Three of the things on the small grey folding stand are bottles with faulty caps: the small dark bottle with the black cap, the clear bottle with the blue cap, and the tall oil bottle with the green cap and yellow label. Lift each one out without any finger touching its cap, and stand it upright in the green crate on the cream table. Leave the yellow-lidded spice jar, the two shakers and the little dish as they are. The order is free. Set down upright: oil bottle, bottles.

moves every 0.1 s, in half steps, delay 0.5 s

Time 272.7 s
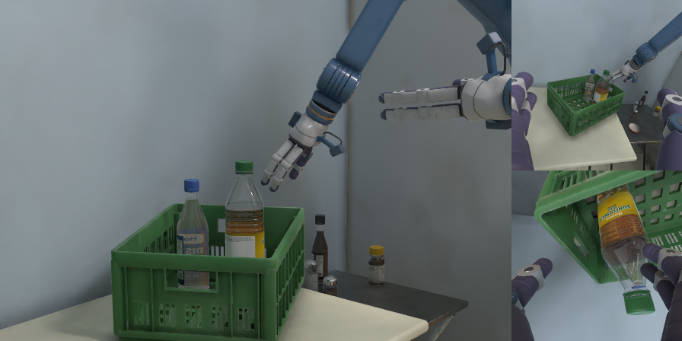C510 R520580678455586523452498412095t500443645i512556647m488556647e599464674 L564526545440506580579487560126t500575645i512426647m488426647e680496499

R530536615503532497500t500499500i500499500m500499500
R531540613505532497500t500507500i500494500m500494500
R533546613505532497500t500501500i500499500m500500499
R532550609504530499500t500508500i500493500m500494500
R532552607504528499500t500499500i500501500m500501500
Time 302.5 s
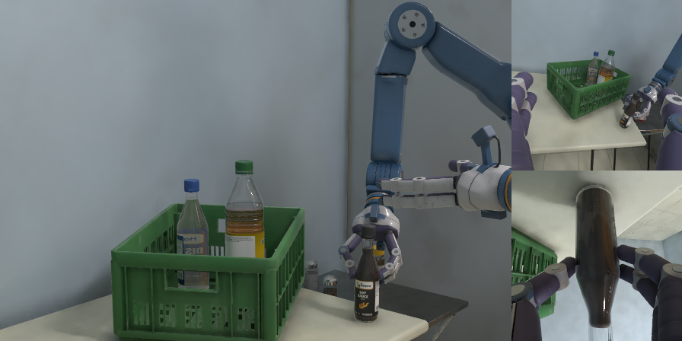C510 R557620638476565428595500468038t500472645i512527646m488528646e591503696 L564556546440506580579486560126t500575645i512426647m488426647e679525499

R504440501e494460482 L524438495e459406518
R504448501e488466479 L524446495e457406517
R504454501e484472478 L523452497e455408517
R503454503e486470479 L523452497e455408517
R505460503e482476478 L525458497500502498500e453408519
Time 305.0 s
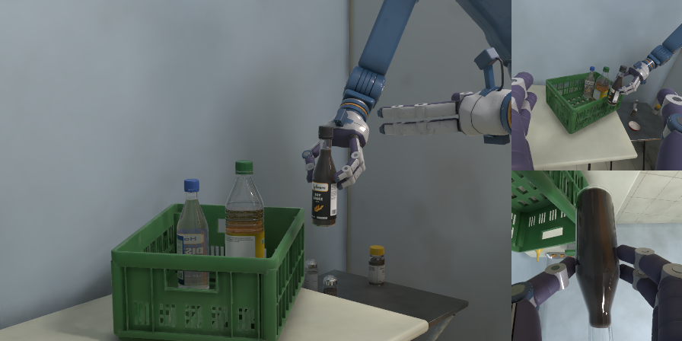C510 R534570635460565435585500448038t500472645i512527646m488528646e604463688 L564531546441506581579486559126t500575645i512426647m488426647e679500499

R406540492500522502500
R411552493500520500500
R423566496500520500500
R435576496500520502500
R452588496500518502500
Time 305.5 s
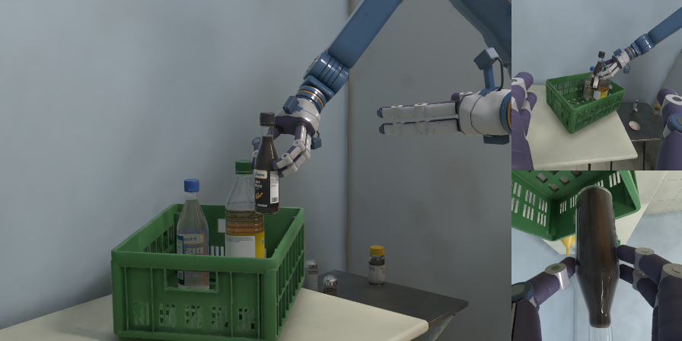C510 R505567632448566445572500431038t500472645i512527646m488528646e597470677 L563531546441506581579486559126t500575645i512426647m488426647e679500499

R468598497500516502500
R485606501500514500500
R499606504
R511596504500506502500
R521578507
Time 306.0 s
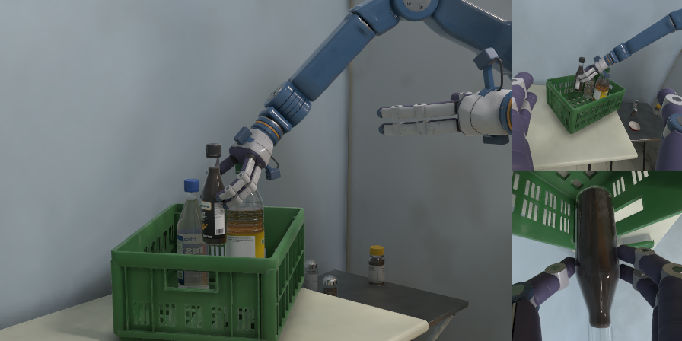C510 R484582630441566454561499421038t500472645i512527646m488528646e586487672 L563531546441506580579486559126t500575645i512426647m488426647e679500499

R525558507
R527544508500500500500
R527530506
R527520506
R529512506
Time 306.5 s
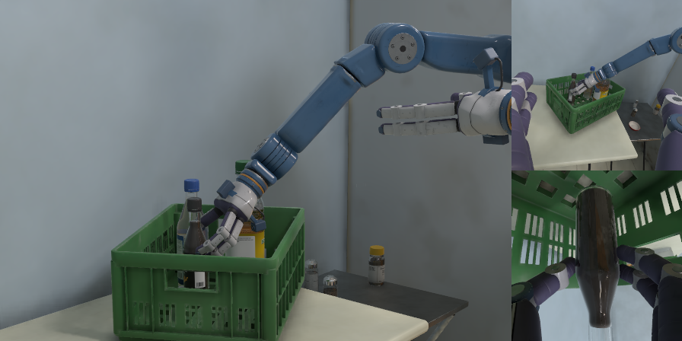C510 R477606629438566459554499416038t500472645i512527646m488528646e579512668 L563531546441506581579486559126t500575645i512426647m488426647e679500499

R529506506
R528500504
hold
R530498504
hold
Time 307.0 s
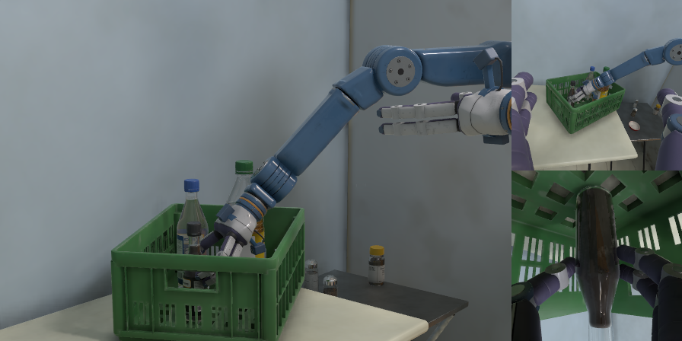C510 R476617630438567459554499416038t500472645i512527646m488528646e577523668 L563531546441506581579486559126t500575645i512426647m488426647e679500499

hold
Rt500514496i500489498m500488497
R528496504t500505499i500496499m500496499
Rt500499500i500501500m500501500
R528494504t500497500i500503500m500503500
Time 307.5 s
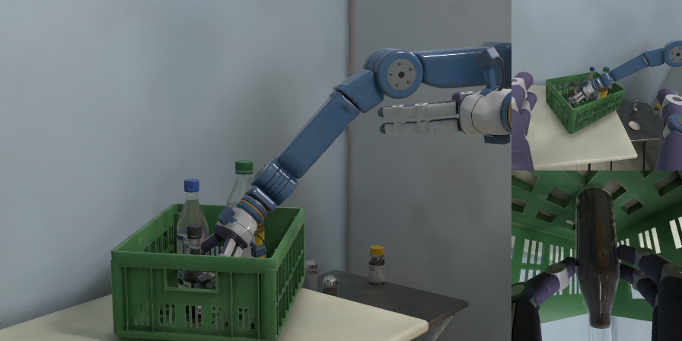C510 R477618630438567459554499416038t500472645i512527646m488528646e577525668 L564531546441506581579486559126t500575645i512426647m488426647e679500499

R528492504t500495500i500505500m500505500
R528490504t500488500i500512500m500512500
R529480506i500510500m500510500
R531468507t500493500m500507500
R531448507502498502500m500502500
R531434507505494503500
R529412506509490506500
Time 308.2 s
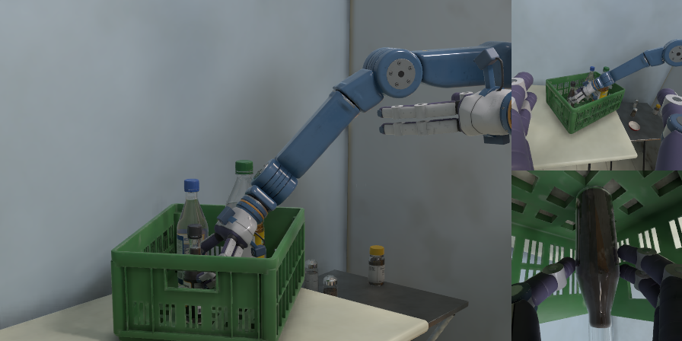C510 R477617630438567459554499416044t500469645i512530646m488531646e577524668 L564531546441506581579486559126t500575645i512426647m488426647e679500499

R529400506513488507500
R538396512511488506500
R549400519505490505500
R562402526499494504500
R567406529495496503500
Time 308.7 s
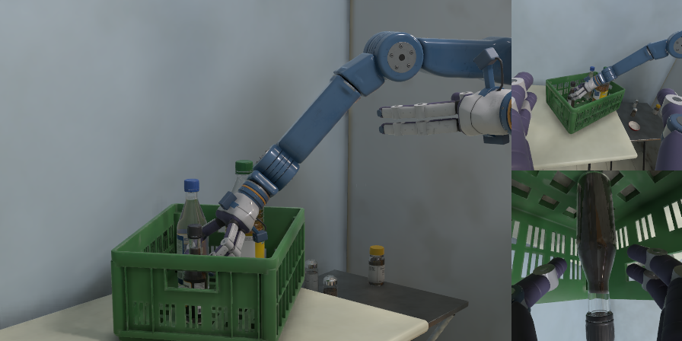C510 R478608630438567459555501417063t500459645i512540646m488540646e578514668 L564531546441506581580486559126t500575645i512426647m488426647e679500499

R570410527491500502500
R565414520490502500500
R558422515488504499500
R549432509490504500500
R536452504492504498500
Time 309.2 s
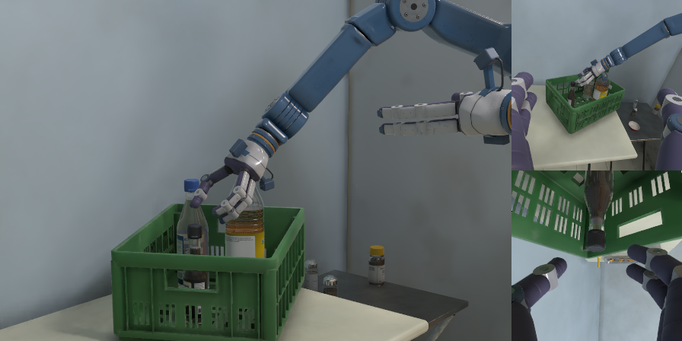C510 R484583634438567459561508421063t500459645i512540646m488540646e585490671 L564531546441506581580486559126t500575645i512426647m488426647e679500499

R524468501494502499500
R516488501
hold
hold
hold
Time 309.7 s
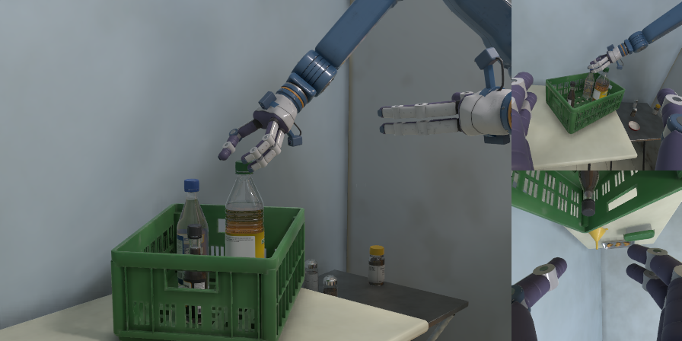C510 R497561638436563455559502419063t500459645i512540646m488540646e598469678 L564531546441506581580486559126t500575645i512426647m488426647e679500499

hold
hold
R508500500
hold
hold
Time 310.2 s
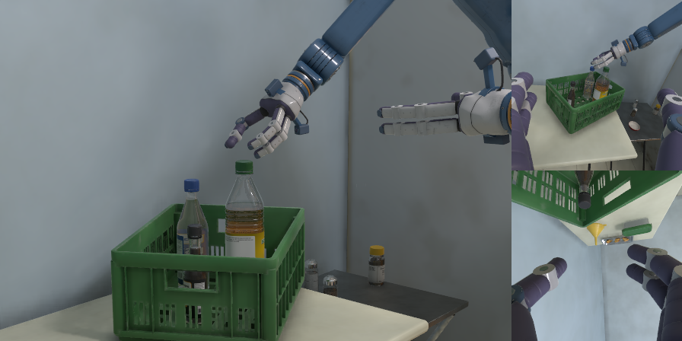C510 R499557639436562454558500419063t500459645i512540646m488540646e601466679 L564531546441506581579486559126t500575645i512426647m488426647e679500499

R508502500
hold
hold
hold
hold
hold
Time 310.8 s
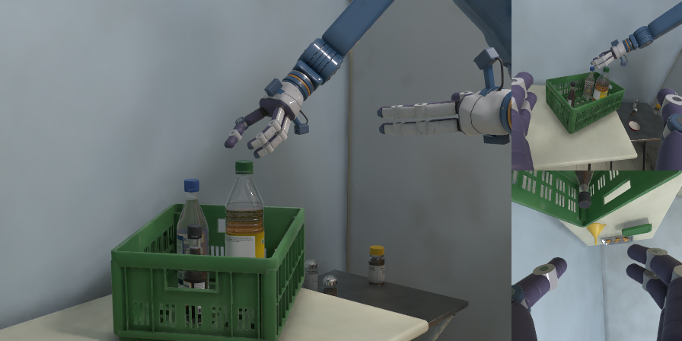C510 R499557638436562454558500419063t500459645i512540646m488540646e601466678 L564531546441506581579486559126t500575645i512426647m488426647e679500499

hold
hold
hold
hold
hold
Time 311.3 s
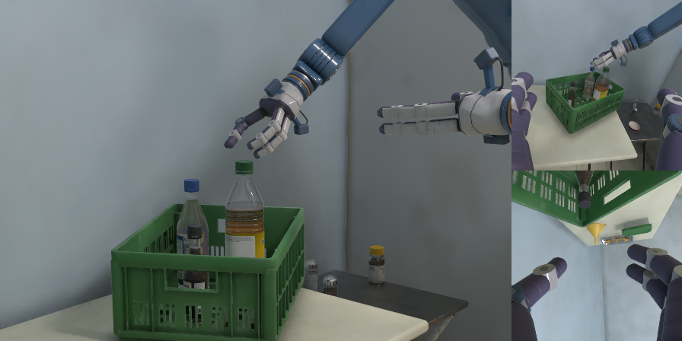C510 R499557638436562454558500419063t500459645i512540646m488540646e601466678 L564531546441506581579486559126t500575645i512426647m488426647e679500499

done
